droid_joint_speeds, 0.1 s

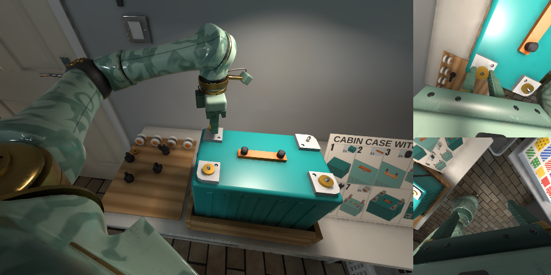R joints 117 -23 67 96 -2 159 28, 415 -390 501, 0 0 -100, 0 -100 0, 110. L joints 90 57 -70 116 134 -126 -125, 448 261 303, 4 -1 -100, -73 -68 -2, 27. Torso joints 306. Base. Head 38 45. Camera 143 50 624, 56 43 -71, 61 -79 0

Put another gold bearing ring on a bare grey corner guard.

[0.00, 0.00, 0.00, 0.00, 0.00, 0.00, 0.00, 0.00, -0.13, 0.01, 0.02, 0.03, -0.14, 0.08, -0.05, 1.00, 0.000, 0.000, 0.000, 0.00, 0.00, 0.00]
